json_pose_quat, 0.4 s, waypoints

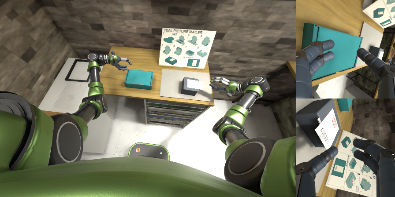R 611 -382 156, 39 88 -26, 10 24 97, 26, tips 0 -22 146, 12 21 147, -12 21 147. L 698 242 152, 32 -65 -69, 12 -69 71, 39, tips 0 29 145, 12 -28 147, -12 -28 147. Base. Camera 98 7 815, 45 6 -89, 13 -99 0
{"right": {"position": [0.611, -0.382, 0.156], "rotation": [0.125, 0.163, 0.776, 0.596], "gripper": 0.026, "thumb": [0.000, -0.022, 0.146], "index": [0.012, 0.021, 0.147], "middle": [-0.012, 0.021, 0.147]}, "left": {"position": [0.698, 0.242, 0.152], "rotation": [0.375, 0.911, 0.118, 0.124], "gripper": 0.039, "thumb": [0.000, 0.029, 0.145], "index": [0.012, -0.028, 0.147], "middle": [-0.012, -0.028, 0.147]}, "base": [0.000, 0.000, 0.000]}

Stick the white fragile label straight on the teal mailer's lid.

{"right": {"position": [0.615, -0.373, 0.095], "rotation": [0.143, 0.150, 0.698, 0.685], "gripper": 0.022, "thumb": [0.000, -0.019, 0.146], "index": [0.012, 0.018, 0.147], "middle": [-0.012, 0.018, 0.147]}, "left": {"rotation": [0.374, 0.911, 0.117, 0.124], "gripper": 0.040, "index": [0.012, -0.028, 0.146]}}
